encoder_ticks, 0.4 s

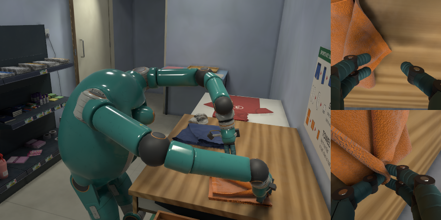R joints 86 50 -77 55 133 -51 -66, 670 -142 897, 25 67 -70, 25 66 71, 0, tips 0 -9 145, 12 6 147, -12 4 147. L joints 109 30 -86 81 84 -78 -14, 547 -22 937, 26 3 -97, -1 100 3, 44, tips 0 31 146, 12 -30 147, -12 -30 147. Torso joints 459. Base. Camera 544 -1020 1476, -26 91 -33, 96 29 3
3025,2618,1172,2678,3567,1470,1296,0,0,-9,145,12,6,147,-12,4,147,3284,2387,1075,2968,3002,1163,1888,44,0,31,146,12,-30,147,-12,-30,147,459,0,0,2048

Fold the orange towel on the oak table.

3024,2618,1173,2677,3567,1470,1295,0,0,17,130,12,-15,135,-12,-16,135,3248,2437,1092,2987,3001,1198,1946,45,0,31,146,12,-30,147,-12,-30,146,459,0,0,2048
